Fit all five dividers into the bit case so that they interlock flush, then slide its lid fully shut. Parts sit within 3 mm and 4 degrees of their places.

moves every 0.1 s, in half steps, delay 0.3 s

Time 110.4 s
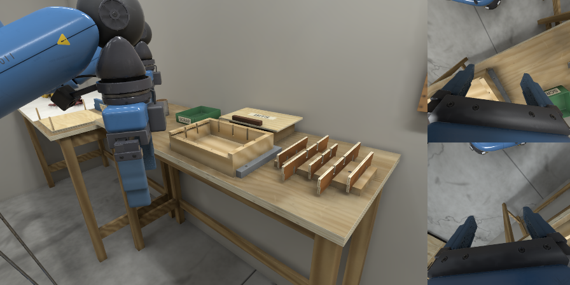C523 R468551332500600500486500599094e398515300 L446551439500600500486500599094e378517405

hold
B501499503
B505496511
B510493522
B516490533
B521487543
L504502500 B525484551
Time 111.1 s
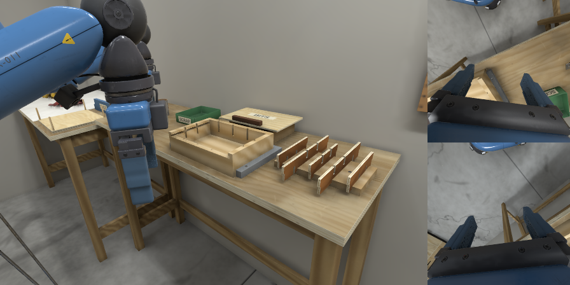C523 R471551336500600500482500598094e402515301 L444551442500600500482500598094e378517405

B528482559
B531480566
B533479571
B535478574
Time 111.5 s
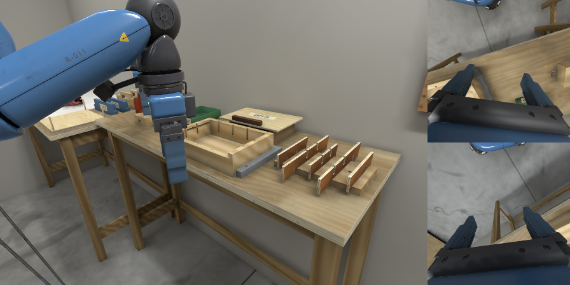C523 R481551350500600500468500595094e418515305 L439551451500600500468500595094e378517405

B536478577
B537478577
B536478576
B535478573
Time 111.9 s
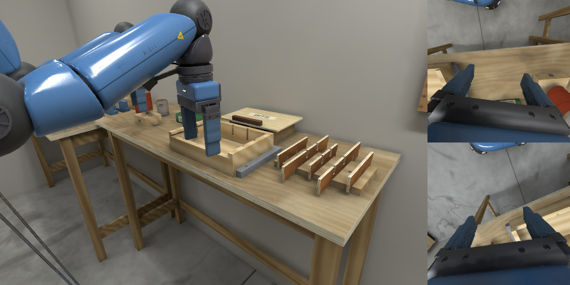C523 R491551374500600500447500585094e441515317 L428551463500600500447500585094e379517404

B532479569
B529481563
B526484556
B522486548
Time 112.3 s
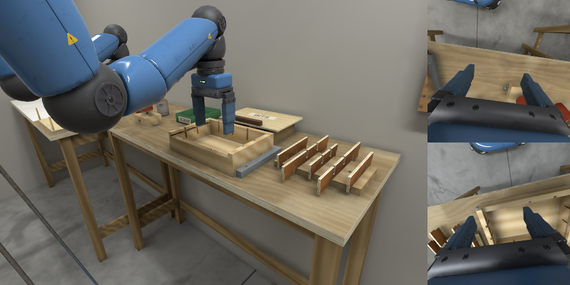C523 R496551401500600500430500571094e460515333 L415551472500600500429500571094e380517404

B518488538
B513491528
B508495517
B503498507
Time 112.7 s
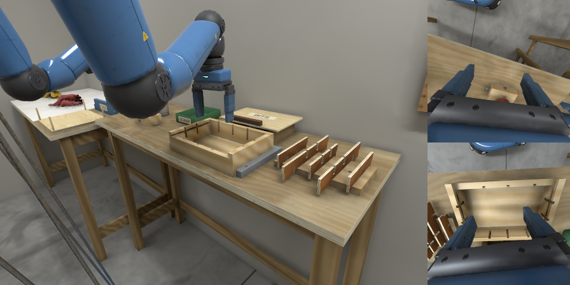C523 R496551420500600500419500559094e470515346 L404551478500600500419500559094e381517405

hold
hold
hold
hold
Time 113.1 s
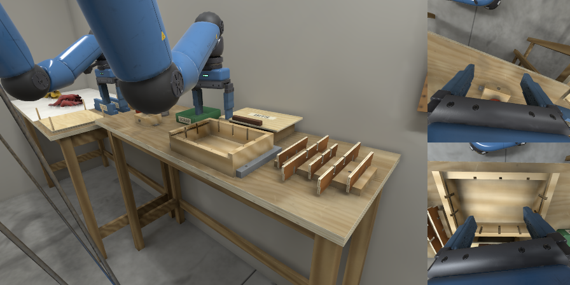C523 R495551422500600500418500557094e472515349 L402551478500600500418500557094e381517405

hold
R512506493500502500460
R528512485500502500460
R553518468500504500460
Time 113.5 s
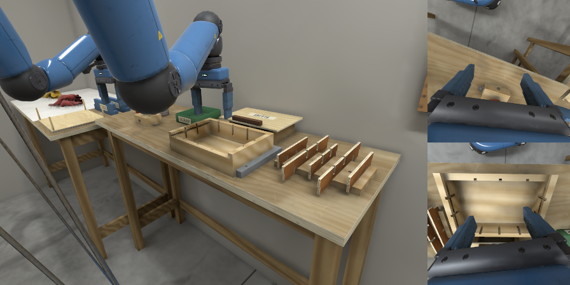C523 R496551422500600500418500557094e472515349 L402551478500600500418500557094e381517405

R578520454500506500460
R596516445500508500460
R604510442500510500465
R607504441500510500500
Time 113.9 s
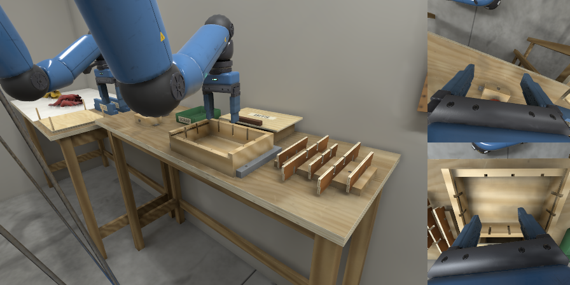C523 R507555415500600500420500559060e474516345 L402551478500600500418500557094e381517405

R607500441501508498500
R605498440499508497500
R604498442498510499500
R604498442498510499500
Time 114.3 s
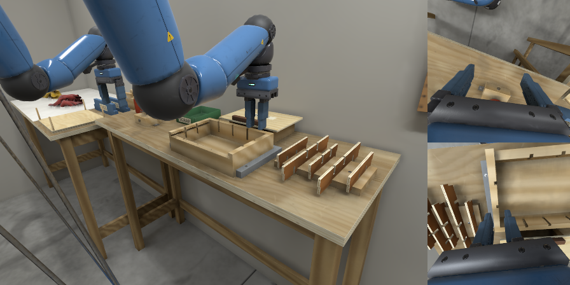C523 R530556402499600501424499565025e481515342 L402551478500600500418500557094e381517405

R601502445499508497500
R582510455501506498500
R561520467500506500500
R534534481
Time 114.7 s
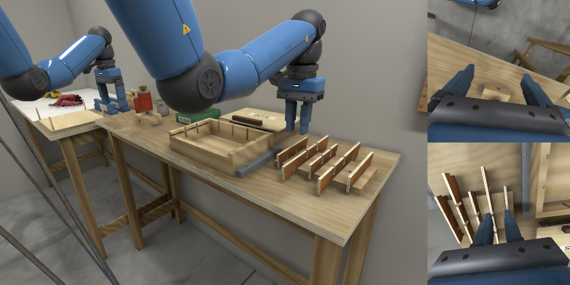C523 R555557388500600500429500570025e491513341 L402551478500600500418500557094e381517405

R513542491
R504532497
R500516500
hold
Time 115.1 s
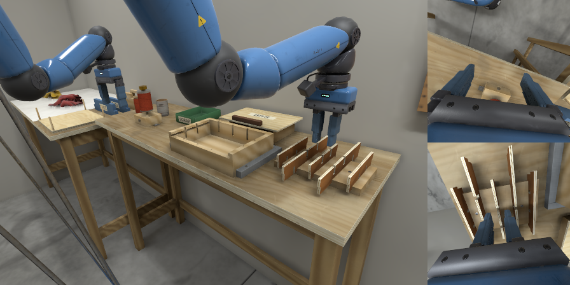C523 R562565384499600500431499572025e496511341 L402551478500600500418500557094e381517405

hold
R500500500
hold
R500502500
R497510501
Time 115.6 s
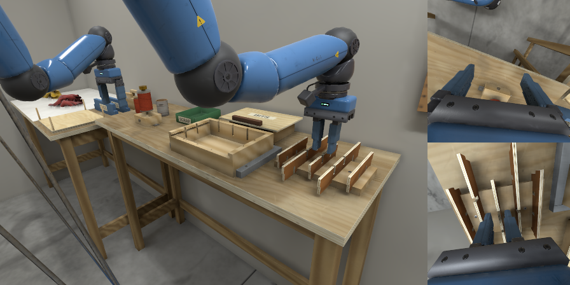C523 R562566384499600500431500572025e495511341 L402551478500600500418500557094e381517405

R497522501
R498532499
R498534499
R500526500
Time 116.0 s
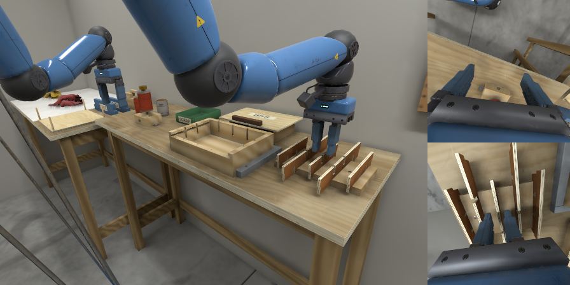C523 R562568385499600500431500572025e495511341 L402551478500600500418500557094e381517405

R500514500501502498475
hold
R500502500500500500500
R500500500
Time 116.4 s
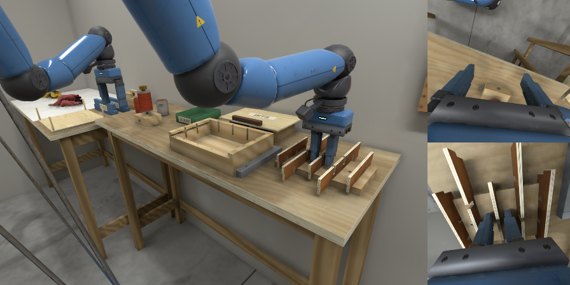C523 R561574385500600500431500572025e495511340 L402551478500600500418500557094e381517405

hold
hold
hold
hold
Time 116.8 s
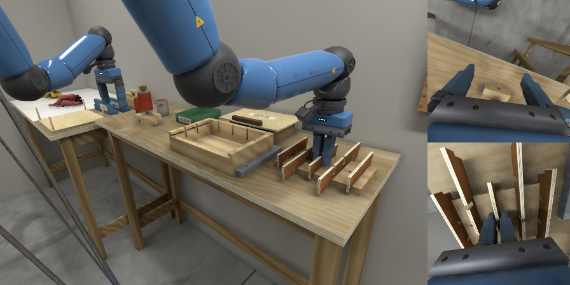C523 R561574385500600500431500572006e495511340 L402551478500600500418500557094e381517405

R500496500
R500484500
R500468500
R498442499
R495422502500496500500
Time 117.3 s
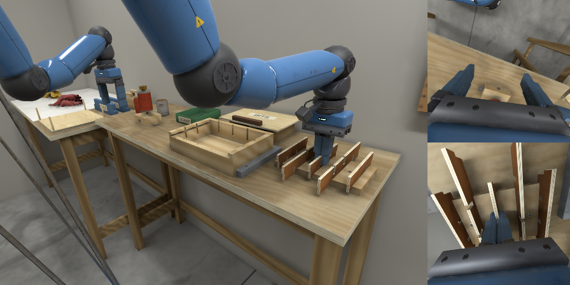C523 R562572385500600500431500572005e495511340 L402551478500600500418500557094e381517405

R483428512500480500500
R466446524500458500500
R445472540499432502500
R429490554499412502500
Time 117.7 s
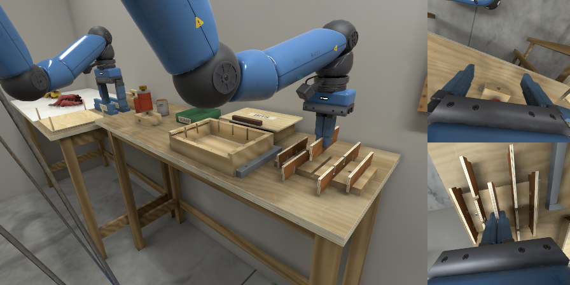C523 R559557386500600500423500564005e494511341 L402551478500600500418500557094e381517405

R421498561500402500500
R417500560500400500500
R416500559500398500500
R417498560502398501500
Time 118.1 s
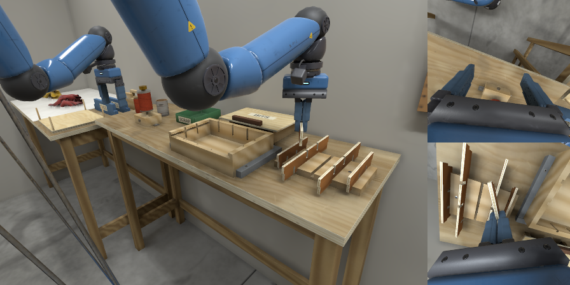C523 R545555397500600500401500512005e488513343 L402551478500600500418500557094e381517405

R416500562502398501500
R418500562500398500500
R419500561499398502500
R417500560499398502500
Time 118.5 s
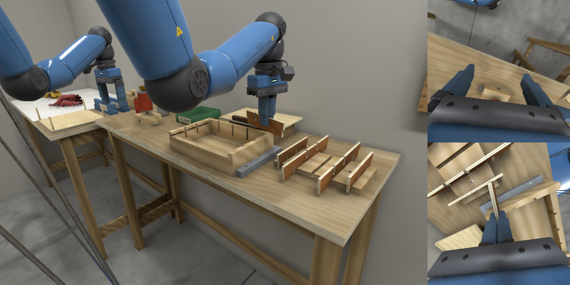C523 R524555412501600500428500431005e482514346 L402551478500600500418500557094e381517405

R417500560502398501500
R418498562502398501500
R419498561500400500500
R424500556500404500500
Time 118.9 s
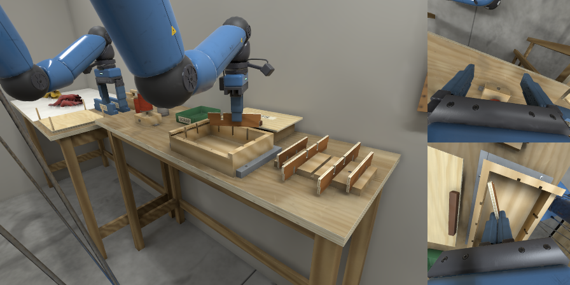C523 R508555424500600500489500401005e477513352 L402551478500600500418500557094e381517405

R435504546501420503500
R452508534501440503500
R474512521502466501500
R489514508502486501500
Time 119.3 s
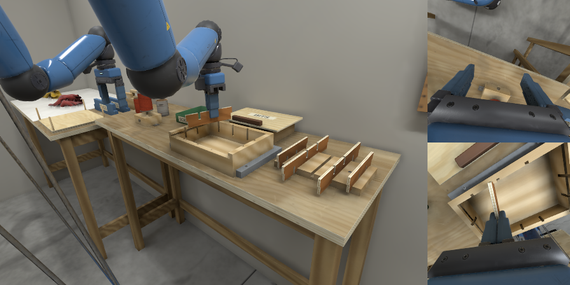C523 R492555436500600499556499417005e473510360 L402551478500600500418500557094e381517405

R497512501500496500500
R501506498
R500502500
hold
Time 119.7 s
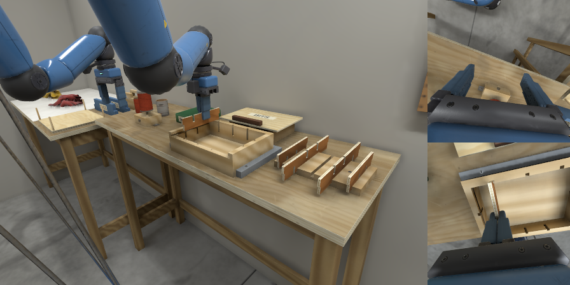C523 R488559439500600500569500428005e471509361 L402551478500600500418500557094e381517405

hold
hold
hold
hold
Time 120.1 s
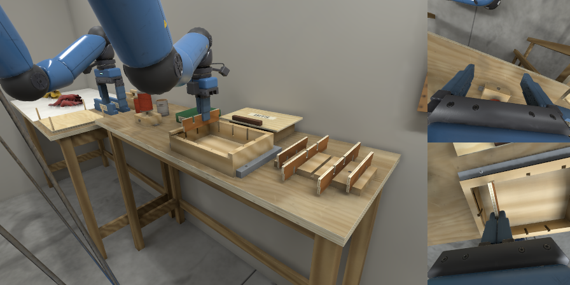C523 R488559439500600500569500428005e471509362 L402551478500600500418500557094e381517405

R501498498
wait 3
R499504497501498498500
R497508496
R497512496
R498516499
R500518500
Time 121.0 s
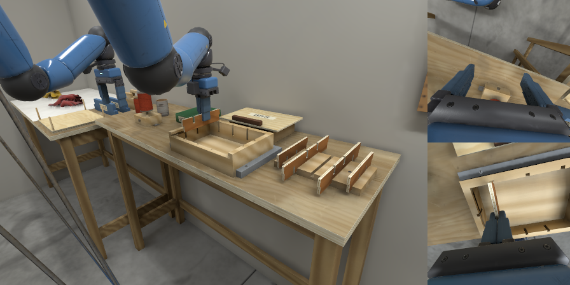C523 R488560438501600500570499428005e471510361 L402551478500600500418500557094e381517405

R500518500
R500520500
R500520500
R500520500
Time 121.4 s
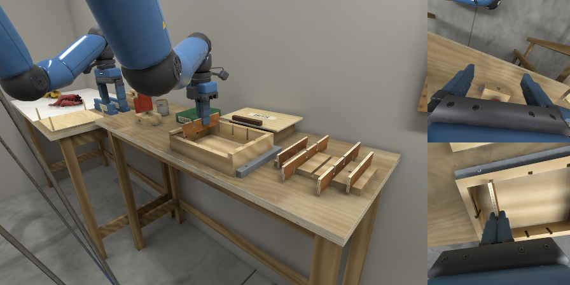C523 R488564438501600500570499428005e471510360 L402551478500600500418500557094e381517405

R500522500
R500524500
R500524500
R500522500
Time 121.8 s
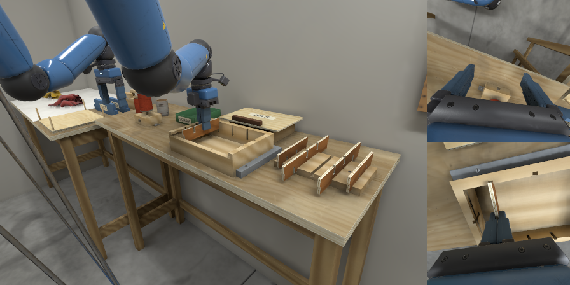C523 R488569438501600500570499428005e471510360 L402551478500600500418500557094e381517405

R499520497
R500514500
R500508500
R500506500
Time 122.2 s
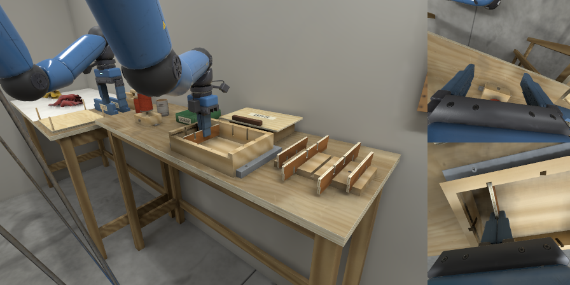C523 R488573438501600500570499428005e471510360 L402551478500600500418500557094e381517405

hold
hold
R500506500500500500519
hold
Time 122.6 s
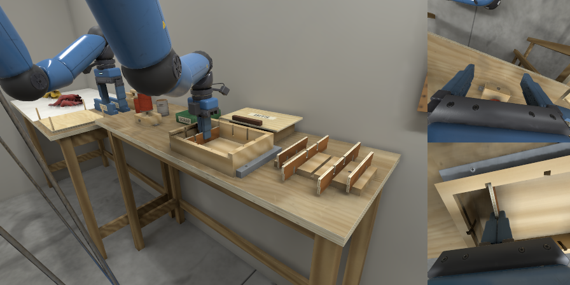C523 R488574438501600500570499428005e471510361 L402551478500600500418500557094e381517405

hold
R500504500
hold
hold
R499490497
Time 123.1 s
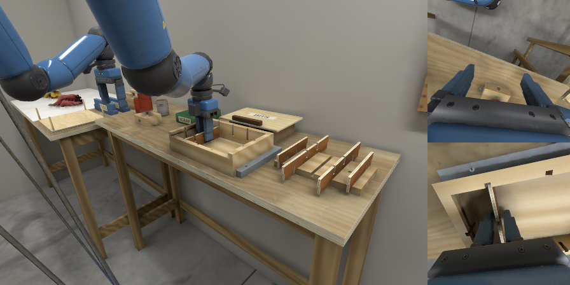C523 R488575439501600500570499428024e471510361 L402551478500600500418500557094e381517405

R499474497
R501454498500502500500
R505436498500504500500
R517438493500520500500
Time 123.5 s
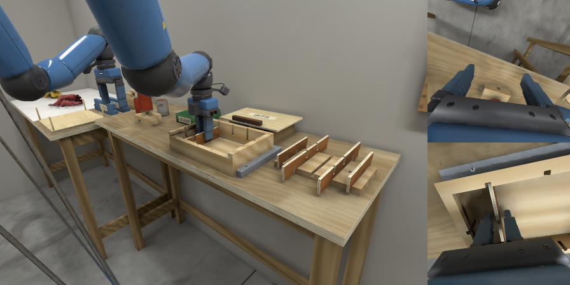C523 R488571438501600500569500428024e471510360 L402551478500600500418500557094e381517405

R535458479500544500500
R554480466500568500500
R569494460500586500500
R575498456500594500500
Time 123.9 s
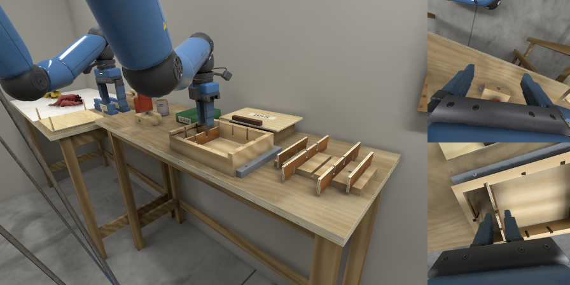C523 R493560435501600500550500413024e472510359 L402551478500600500418500557094e381517405

R577500453499598502500
R578500454500598500500
R577500456500598500500
R577500456500600500500
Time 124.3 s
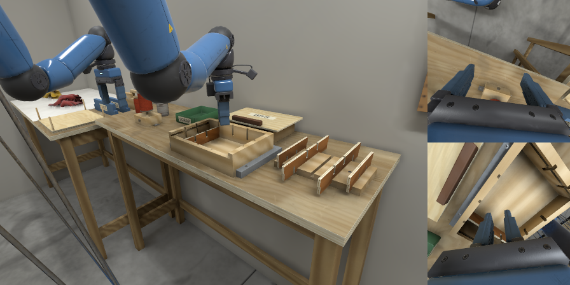C523 R508560427500600500489500401024e477512354 L402551478500600500418500557094e381517405

R577500456498600499500
R577500456498598499500
R577498456500598500500
R577498456500598500500
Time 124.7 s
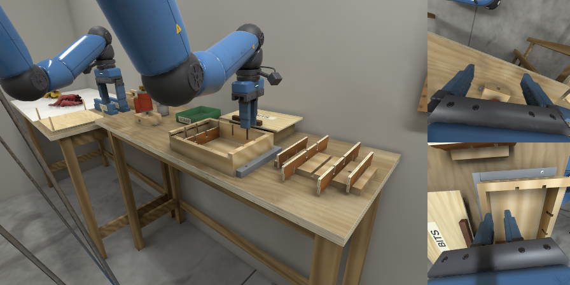C523 R525560417500600500424500436024e482512350 L402551478500600500418500557094e381517405

R577500456500598500500
R576500455501598498500
R575500456499596497500
R566502461498584499500
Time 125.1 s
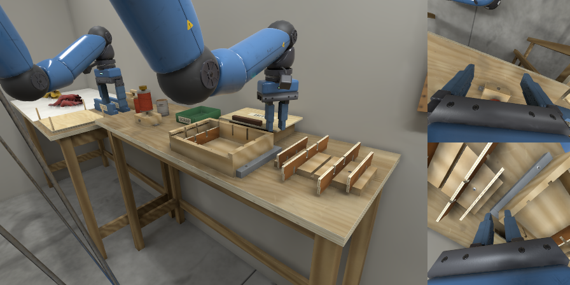C523 R543560407499600500400499506024e489511348 L402551478500600500418500557094e381517405

R553508470500568500500
R535516479500546500500
R517524488500522500500
R506524496501508498500
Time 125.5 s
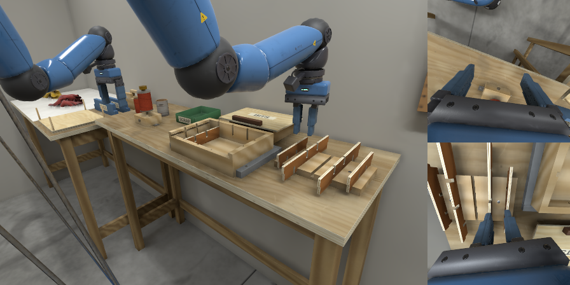C523 R558561398500600500426500567024e496509347 L402551478500600500418500557094e381517405

R500514500
R497506501
hold
hold
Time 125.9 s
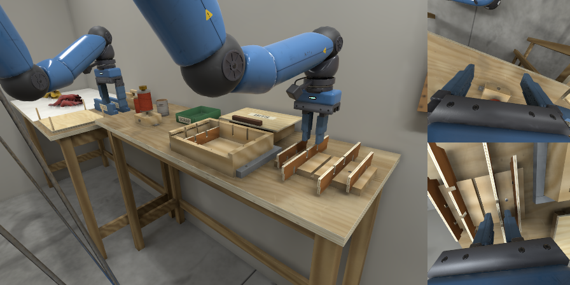C523 R560565397500600500431500572024e497509347 L402551478500600500418500557094e381517405

R500500500
hold
R500506500
R500518500
R500528500
R500534500
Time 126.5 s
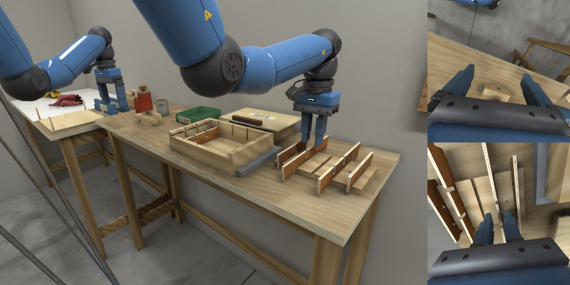C523 R559566397500600500431500572024e497509347 L402551478500600500418500557094e381517405

R500532500
R500522500
R500510500500500500475
hold
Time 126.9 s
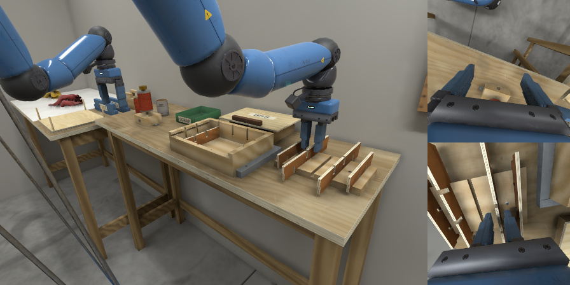C523 R559573397500600500431500572024e497508347 L402551478500600500418500557094e381517405

hold
hold
hold
hold
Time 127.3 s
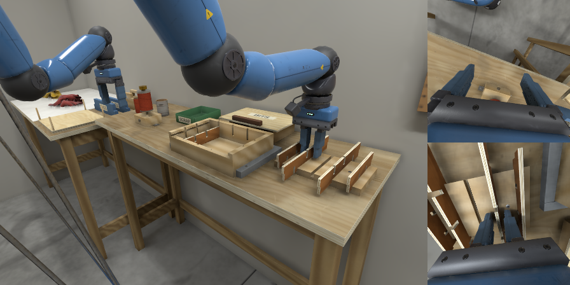C523 R559575397500600500431500572024e497508347 L402551478500600500418500557094e381517405

hold
hold
R500492500
R500476500
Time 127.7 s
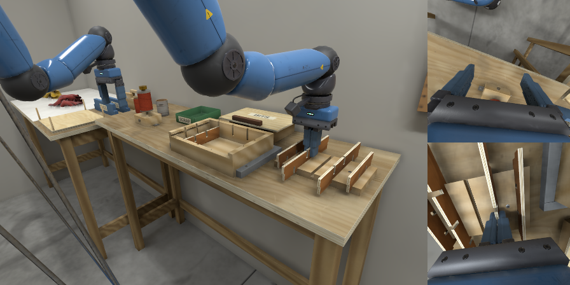C523 R559575397500600500431500572005e497508347 L402551478500600500418500557094e381517405

R500454500
R498428499
R487422505500508500500
R469436514500524500500
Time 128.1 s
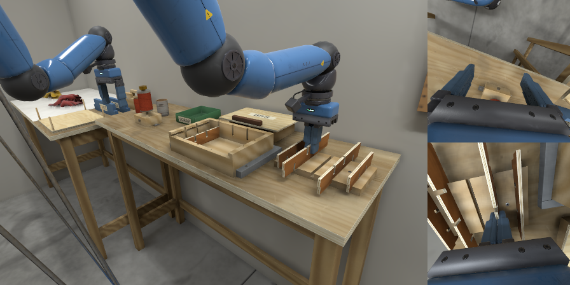C523 R560569397500600500431500572005e497509347 L402551478500600500418500557094e381517405

R446460525499544502500
R422482536499564502500
R408494542500576500500
R402500546500580500500
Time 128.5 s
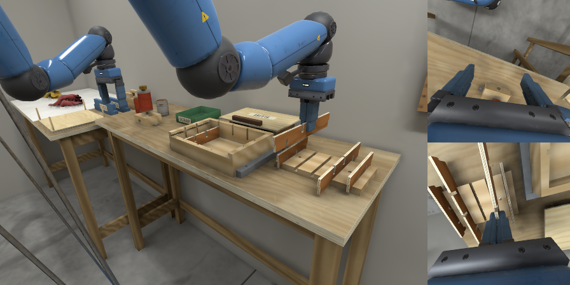C523 R553555400500600500445500584005e494510347 L402551478500600500418500557094e381517405

R399500546499582502500
R400500545501584503500
R402500546502582501500
R405500545500580500500
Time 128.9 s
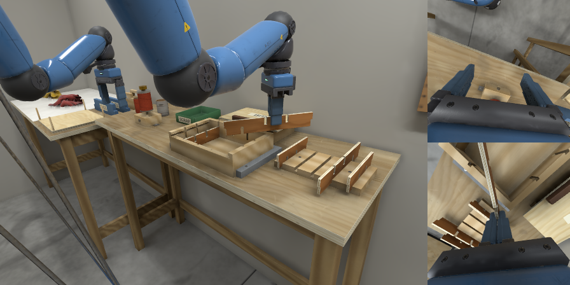C523 R532555410501600499502501600005e484513348 L402551478500600500418500557094e381517405

R414502538500572500500
R431506531502558501500
R456512521502538501500
R478516509501520503500
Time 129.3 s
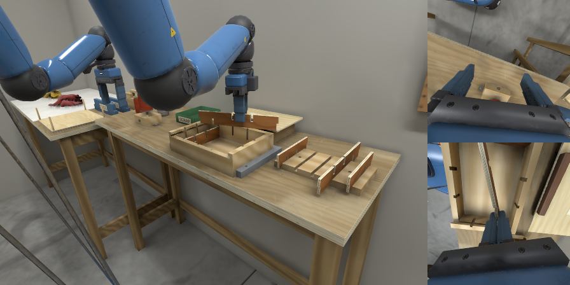C523 R511555419501600499558500582005e477514349 L402551478500600500418500557094e381517405

R492514503
R499508502500502500500
R500504500
hold
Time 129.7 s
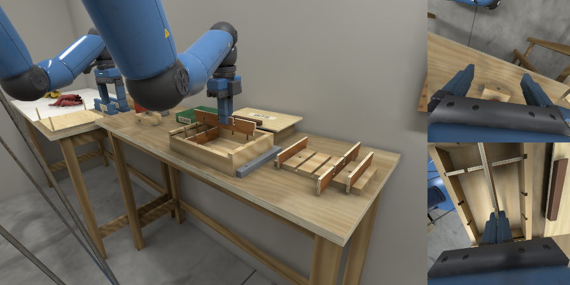C523 R504558422500600500572500569005e475514350 L402551478500600500418500557094e381517405

hold
hold
R501502498
R503508499
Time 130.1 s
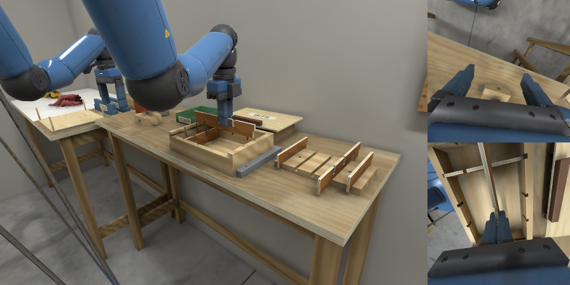C523 R504559423500600500572500569005e475514350 L402551478500600500418500557094e381517405

R501514498
R500516500
R500518500
R500520500
